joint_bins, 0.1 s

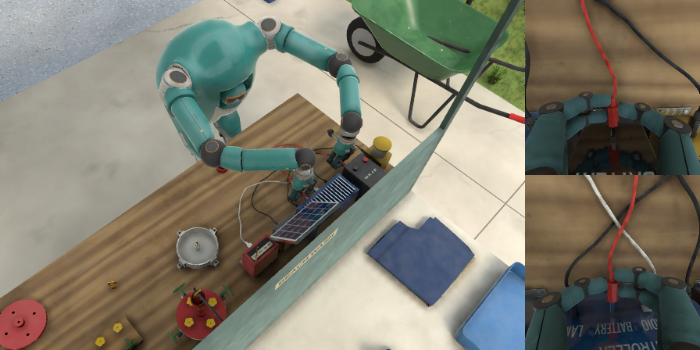R joints 107 42 -62 65 86 -94 -47, 632 -106 35, 2 8 -100, -5 100 8, 7, tips 0 -14 128, 12 9 130, -12 12 131. L joints 111 42 -70 64 89 -93 -47, 630 104 36, 2 0 -100, 7 100 0, 7, tips 0 14 128, 12 -9 129, -12 -12 130. Torso joints 388. Base. Camera 1133 -866 1459, -38 41 -83, 68 73 5

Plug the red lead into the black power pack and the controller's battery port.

129 126 128 123 128 128 125 0 128 128 128 128 128 128 128 128 128 129 126 128 123 128 128 125 0 128 128 128 128 128 128 128 128 128 128 128 128 128
